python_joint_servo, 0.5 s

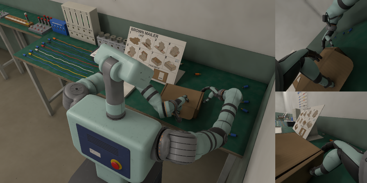R joints 51 25 -2 52 102 -85 3, 627 -170 62, -21 61 -76, 88 46 13, 60, tips 13 3 105, 17 75 105, 3 75 105. L joints 92 15 -99 100 46 -102 146, 484 -103 79, 44 -8 -90, -88 16 -45, 72, tips 13 5 104, 18 -80 106, 3 -80 105. Torso joints 235. Base. Camera -354 -361 1037, 60 40 -70, 51 -86 -5
right.servo_j([0.894, 0.430, -0.038, 0.902, 1.780, -1.479, 0.045])
right.gripper.move(0.060)
right.move_thumb(0.013, 0.003, 0.105)
right.move_index(0.017, 0.075, 0.105)
right.move_middle(0.003, 0.075, 0.105)
left.servo_j([1.598, 0.262, -1.730, 1.744, 0.810, -1.787, 2.552])
left.gripper.move(0.072)
left.move_thumb(0.013, 0.005, 0.104)
left.move_index(0.018, -0.080, 0.106)
left.move_middle(0.003, -0.080, 0.105)
torso.move(0.235)
base.move(0.000, 0.000, 0.000)

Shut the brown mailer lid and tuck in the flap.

right.servo_j([0.897, 0.428, -0.037, 0.891, 1.779, -1.477, 0.037])
right.gripper.move(0.059)
right.move_index(0.017, 0.076, 0.105)
right.move_middle(0.003, 0.076, 0.105)
left.servo_j([1.563, 0.239, -1.779, 1.724, 0.696, -1.862, 2.637])
left.gripper.move(0.069)
left.move_thumb(0.013, 0.001, 0.104)
left.move_index(0.018, -0.080, 0.105)
torso.move(0.236)
